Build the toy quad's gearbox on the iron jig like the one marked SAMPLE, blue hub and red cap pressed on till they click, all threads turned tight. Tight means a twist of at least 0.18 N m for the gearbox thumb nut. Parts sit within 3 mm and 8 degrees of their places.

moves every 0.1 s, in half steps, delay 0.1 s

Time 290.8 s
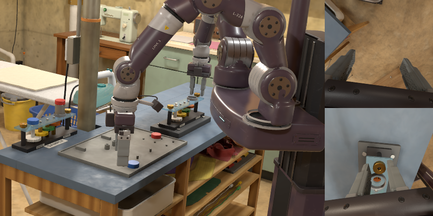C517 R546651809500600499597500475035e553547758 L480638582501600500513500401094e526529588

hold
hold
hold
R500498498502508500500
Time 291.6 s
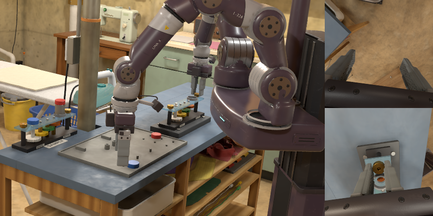C517 R546651809500600500583500444025e553547757 L480638582501600500513500401094e526529588

R500498498500604498500
R500498498500604500500
R500498498500604500500
R500498498500604500500
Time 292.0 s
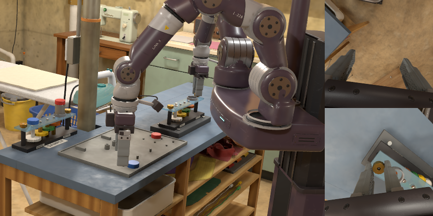C517 R546651809500600500517500401025e553547757 L480638582501600500513500401094e526529588

R500498498500604500500
R500498498500604500500
R500498498500604500500
R500498498500604498500
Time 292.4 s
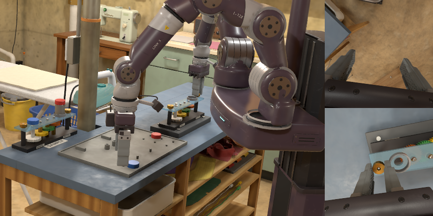C517 R546651809500600500441500419025e553547757 L480638582501600500513500401094e526529588

R500498496500604498500
R500498496502604500500
R500498496500604500500
R500498496500604500500
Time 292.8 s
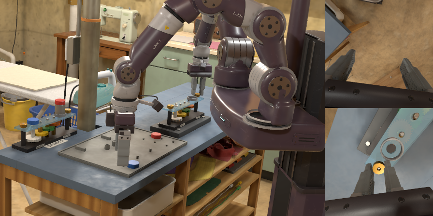C517 R546651809500600501401500487025e553547757 L480638582501600500513500401094e526529588

R500498496500604500500
R500498496500604500500
R500498496500604500500
R500498498500604500500
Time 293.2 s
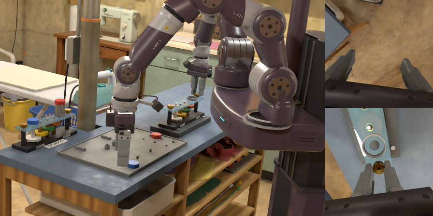C517 R546651809500600500422500562025e553547757 L480638582501600500513500401094e526529588

R500498498500604500500
R500498498500604500500
R500498498500604500500
R500498498500604498500
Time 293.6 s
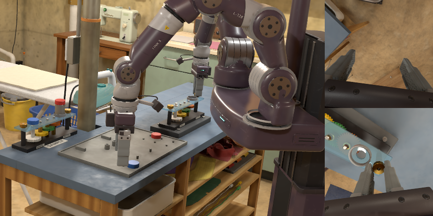C517 R546651809500600500491500600025e553547757 L480638582501600500513500401094e526529588

R500498498500604498500e498496506 Le500502500
R500498498500604500500
R500498498500604500500
R500498498502598500500
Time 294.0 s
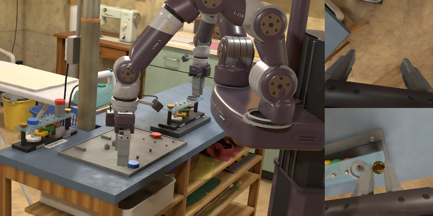C517 R546651809500600499566500576025e553547758 L480638582501600500513500401094e526529588

R500498498502560500500
R500498498500520500500
hold
hold
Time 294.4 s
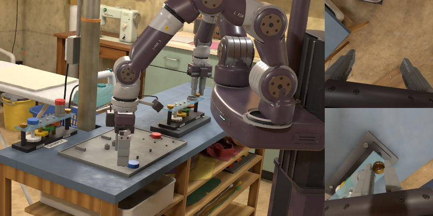C517 R546651809500600500593500537025e553547758 L480638582501600500513500401094e526529588

R500498498500500500511
hold
hold
hold
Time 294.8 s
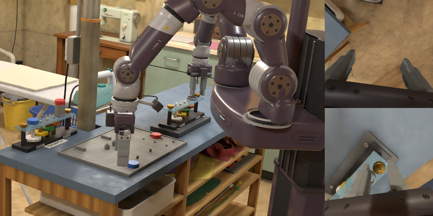C517 R546651809500600500593500537036e553547758 L480638582501600500513500401094e526529588

R502496498500492500500
R502496498500454500500
R500498498500416500500
R500498498500400502500
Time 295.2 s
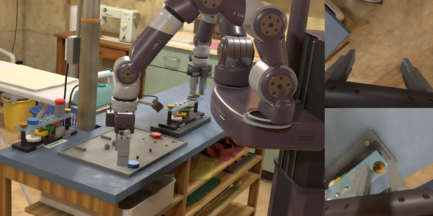C517 R546651809500600500581500559036e553547758 L480638582501600500513500401094e526529588

R502498498500396502500
R502498498500394502500
R502498498500396502500
R502496498500396502500
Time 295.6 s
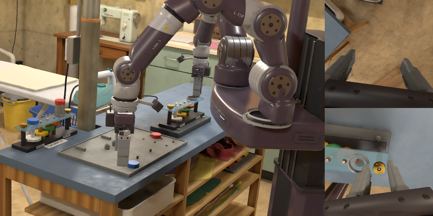C517 R546651809500600500514500599036e553547758 L480638582501600500513500401094e526529588

R502496498500396500500
R502498498500396500500
R500498498500396502500
R500498498500396502500
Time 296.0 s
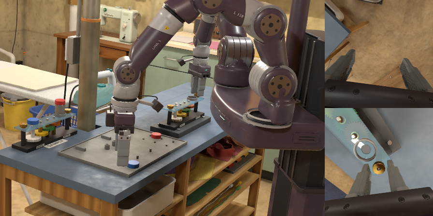C517 R546651809500600500438500578036e553547758 L480638582501600500513500401094e526529588

R502498498500396500500
R502498498500396500500
R502498498500396502500
R502498498498396502500
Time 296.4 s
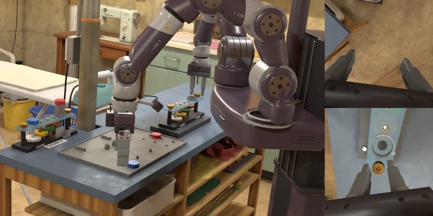C517 R546651809500600500400500509036e553547758 L480638582501600500513500401094e526529588

R502498498500396500500
R500498498500396500500
R500496496500396500500
R502496498500396502500
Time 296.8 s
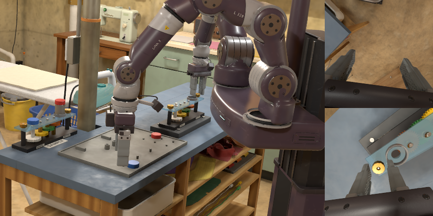C517 R546651809500600500424500435036e553547758 L480638582501600500513500401094e526529588

R502498498500396502500
R502498498500396500500
R502498498500396500500
R500498498500396502500
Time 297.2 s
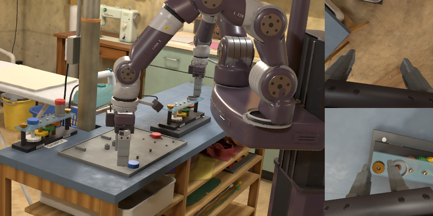C517 R546651809500600500495500400036e553547758 L480638582501600500513500401094e526529588

R500498498500396502500
R502496498500396502500
R502496498502396502500
R502498500502396502500
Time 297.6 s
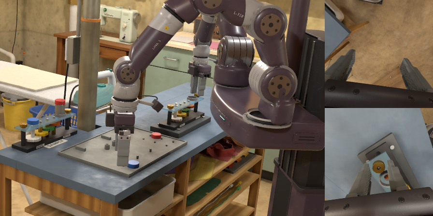C517 R546651809500600499569500427036e553547758 L480638582501600500513500401094e526529588

R502498498500402500500
R502498498500440500500
hold
hold
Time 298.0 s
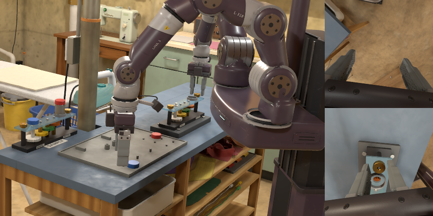C517 R546651809500600500597500476036e553547758 L480638582501600500513500401094e526529588

R500496498500500500485
hold
R502498498
hold
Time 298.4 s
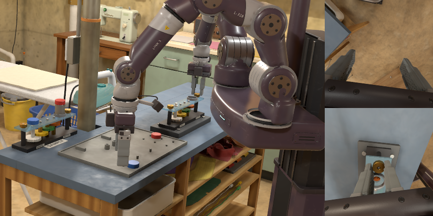C517 R546651808500600499597500476025e553547758 L480638582501600500513500401094e526529588

R500498500502508500500
R500498500502546500495
R500498500500584500500
R500498500500602500500
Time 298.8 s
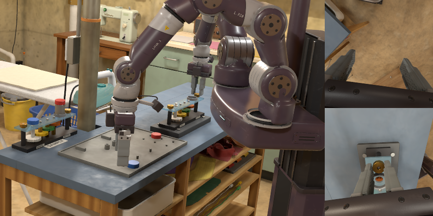C517 R546651808500600500589500453024e553547758 L480638582501600500513500401094e526529588

R500498500500606498500
R502498498500604498500
R502498498502604500500
R502498498500604500500
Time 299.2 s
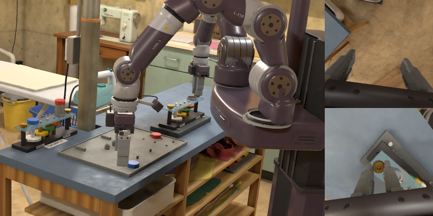C517 R546651809500600500528500404024e553547758 L480638582501600500513500401094e526529588

R502498498500604498500
R502498498500604498500
R502498498500604500500
R502498496500604500500
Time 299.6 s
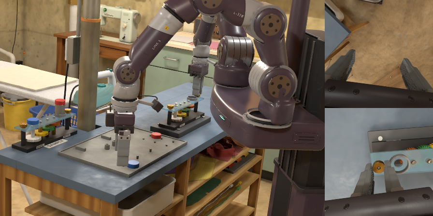C517 R546651809500600500450500413024e553547757 L480638582501600500513500401094e526529588

R502498496500604500500
R500498496500606500500
R500498496500606498500
R500498496500604498500
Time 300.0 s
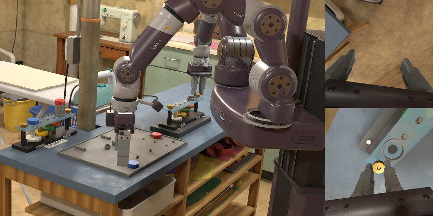C517 R546651809500600500403500477024e553547757 L480638582501600500513500401094e526529588

R500498496500604500500
R500498496500604500500
R500498496500604500500
R500498496500604500500
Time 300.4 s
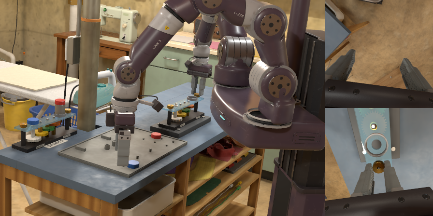C517 R546651809500600500416500554024e553547757 L480638582501600500513500401094e526529588

R498498496500604500500
R498498496500604500500
R498498496500604500500
R498498498500604500500
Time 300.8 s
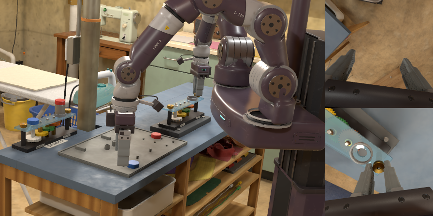C517 R546651809500600500481500598024e553547757 L480638582501600500513500401094e526529588

R498498498500604500500
R498498498500604500500
R498498498500604500500
R498498498500604498500
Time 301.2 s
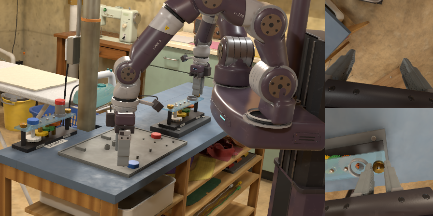C517 R546651809500600500558500582024e553547758 L480638582501600500513500401094e526529588

R498498498500598498500
R498498498502560500500
R500498498502520500500
hold
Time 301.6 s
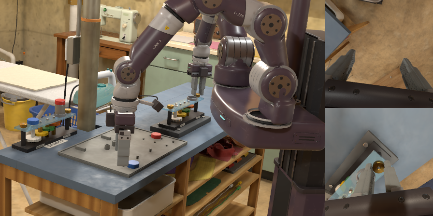C517 R546651808500600500593500537024e553547757 L480638582501600500513500401094e526529588

hold
R500498498500500500511
hold
hold
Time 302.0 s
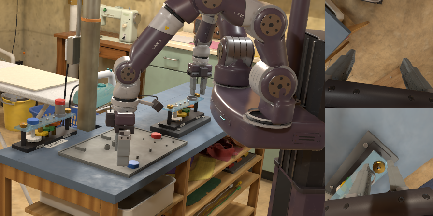C517 R546651808500600500593500537035e553547757 L480638582501600500513500401094e526529588

R500496500
R500496500500492500500
R502498498500454500500
R502498498500414502500
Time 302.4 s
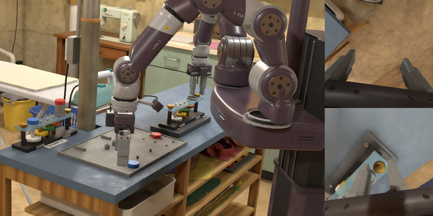C517 R546651809500600500590500544035e553547757 L480638582501600500513500401094e526529588

R502498498500398502500
R502498498500396502500
R502498498500396502500
R502498498500396500500
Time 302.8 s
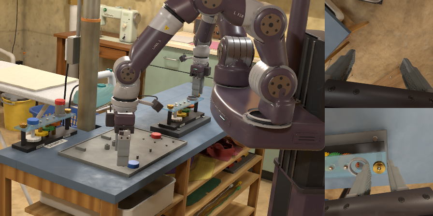C517 R546651809500600500533500594035e553547757 L480638582501600500513500401094e526529588

R500498498500396500500
R500498498500396502500
R502498498500396502500
R502496498500396502500
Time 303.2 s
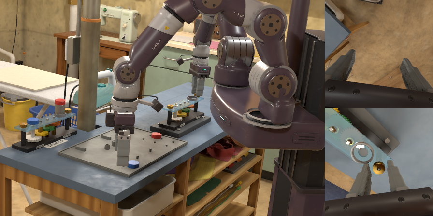C517 R546651809500600500455500589035e553547757 L480638582501600500513500401094e526529588

R502496498500396500500
R502498498500396500500
R500498498498396502500
R500498498498396502500
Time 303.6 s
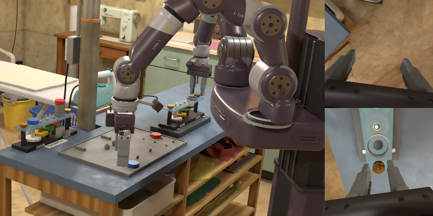C517 R546651809500600500404500529035e553547757 L480638582501600500513500401094e526529588

R502498498500396500500
R502498498502396500500
R502498498500396502500
R502498498500396502500
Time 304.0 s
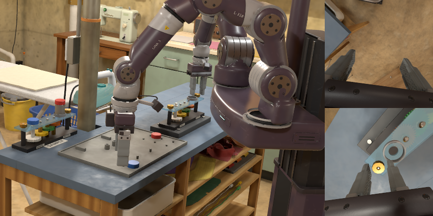C517 R546651809500600500413500451035e553547757 L480638582501600500513500401094e526529588

R502498498500396500500
R502498498500396500500
R500498498500396502500
R500498498500396502500
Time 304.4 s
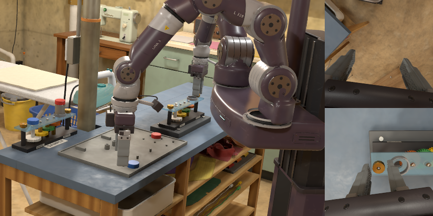C517 R546651809500600500475500403035e553547757 L480638582501600500513500401094e526529588

R502496498500396500500
R502496498500396500500
R500498498500396502500
R500498498500396502500
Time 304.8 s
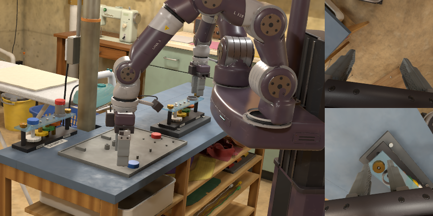C517 R546651809500600499553499415035e553547757 L480638582501600500513500401094e526529588

R502498498502396502500
R502498498502404502500
R502498498500440500500
hold
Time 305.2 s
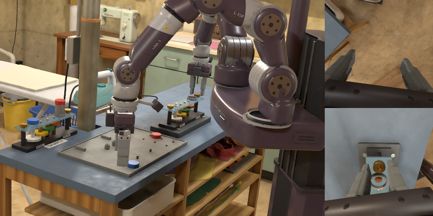C517 R546651809500600500596500472035e553547757 L480638582501600500513500401094e526529588

hold
R502498498500500500485
hold
hold
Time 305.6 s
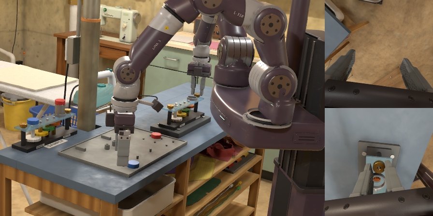C517 R546651808500600500597500476024e553547757 L480638582501600500513500401094e526529588

hold
R500498498500508500500
R500498498500546500495
R500498498502586500500
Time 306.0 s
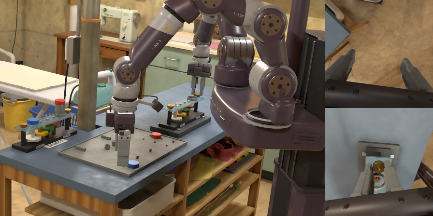C517 R546651808500600499595500469024e553547757 L480638582501600500513500401094e526529588

R500498498502602500500
R500498498500602500500
R500498498500604500500
R500498498500604500500
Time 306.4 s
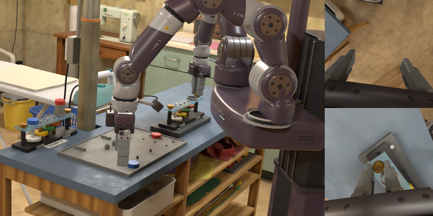C517 R546651809500600500547500411024e553547757 L480638582501600500513500401094e526529588

R502498498500604500500
R502498498500604498500
R502498498500604498500
R500498498500604500500
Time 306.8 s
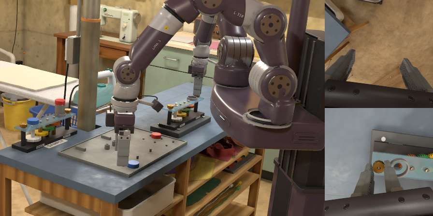C517 R546651809500600500468500405024e553547757 L480638582501600500513500401094e526529588

R500498496500604500500
R500498496500604500500
R500498496500604500500
R500498496500604500500
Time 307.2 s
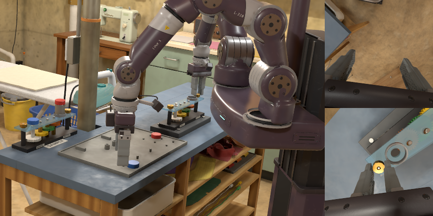C517 R546651809500600500410500457024e553547757 L480638582501600500513500401094e526529588

R500498496500604500500
R500496496500604498500
R500498496500604498500
R500498496500604500500
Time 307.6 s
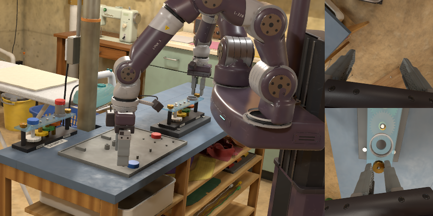C517 R546651809501600500407501536024e553547757 L480638582501600500513500401094e526529588

R500498496500604500500
R500498496500604500500
R498498496500606500500
R498498496500606500500
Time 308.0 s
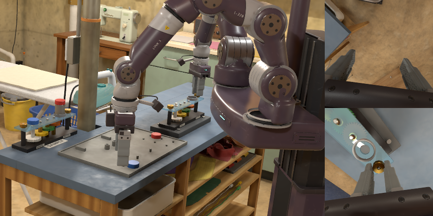C517 R546651809500600500461500592024e553547757 L480638582501600500513500401094e526529588

R498498498500604500500
R498498498500604500500
R498498498500604498500
R498498498500604498500
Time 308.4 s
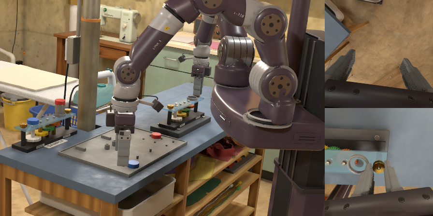C517 R546651809500600499540500592024e553548757 L480638582501600500513500401094e526529588

R498498498502604500500
R498498498502596500500
R500498498500560500500
R500498498500520500500
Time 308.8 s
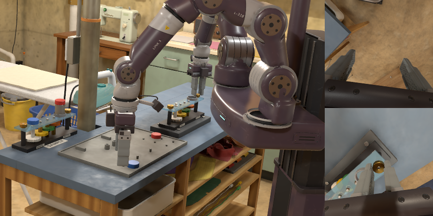C517 R546651808500600500591500541024e553547757 L480638582501600500513500401094e526529588

hold
hold
R500496498500500500511
hold
hold
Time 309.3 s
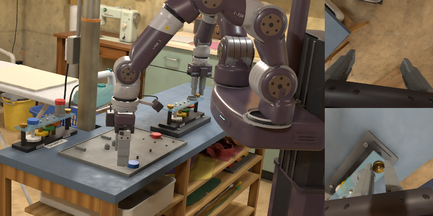C517 R546651808500600499593500538026e553547757 L480638582501600500513500401094e526529588

R500498498
R502498498500476500500
R502498498500432500500
R502498498500404502500
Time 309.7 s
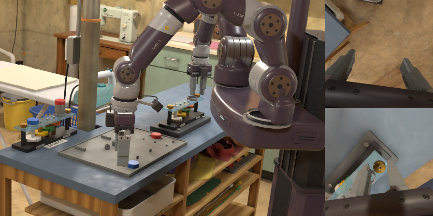C517 R546651808500600499589500545035e553547757 L480638582501600500513500401094e526529588

R500498498500396502500
R500498498500396502500
R502498498500396502500
R502498498500396502500
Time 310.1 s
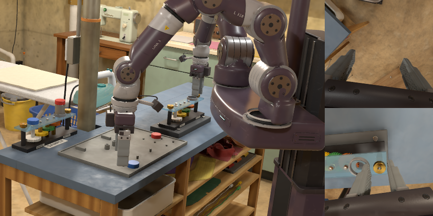C517 R546651808500600500533500594035e553547757 L480638582501600500513500401094e526529588

R502498498500396502500
R502498500500396502500
R502498500500396500500
R502498498500396500500
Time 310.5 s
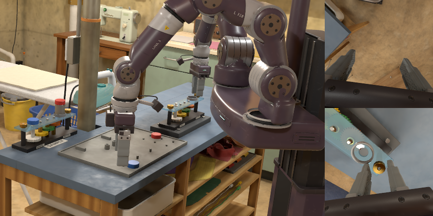C517 R546651809500600500455500589035e553547757 L480638582501600500513500401094e526529588

R500498496500396502500
R500498498500396502500
R502498498500396500500
R502498498500396500500
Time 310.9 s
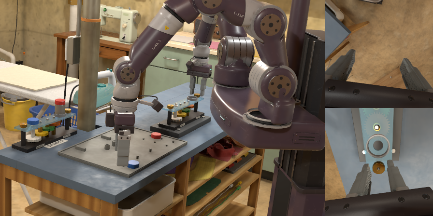C517 R546651809500600500404500529035e553547757 L480638582501600500513500401094e526529588

R502496498500396502500
R502496498500396502500
R502498498500396500500
R500498498500396500500
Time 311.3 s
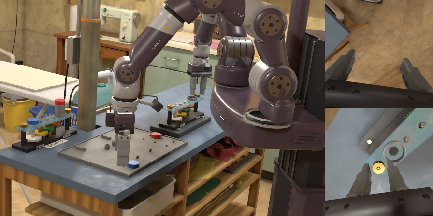C517 R546651809500600500413500451035e553547757 L480638582501600500513500401094e526529588

R500498498500396500500
R502498498500396502500
R502498498500396502500
R502498498500396500500
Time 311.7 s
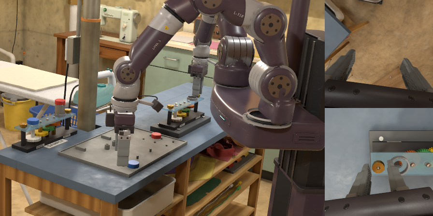C517 R546651808500600500476500403035e553547757 L480638582501600500513500401094e526529588

R502498498500396500500
R500498498500396502500
R500498498500396502500
R502498498500396500500
